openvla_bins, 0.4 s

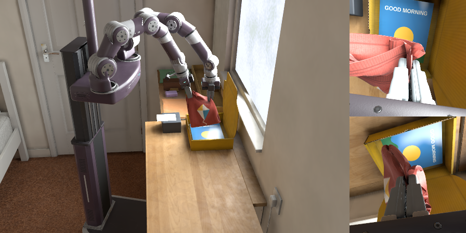R 82 -117 1988, 30 81 51, 0 -53 85, 6. L 195 -100 1995, 4 78 62, 100 -5 -1, 7. Base. Camera 1209, 0 -86 -51

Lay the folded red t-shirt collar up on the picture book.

128 129 126 128 128 128 15 128 129 126 128 128 128 15 126 136 128
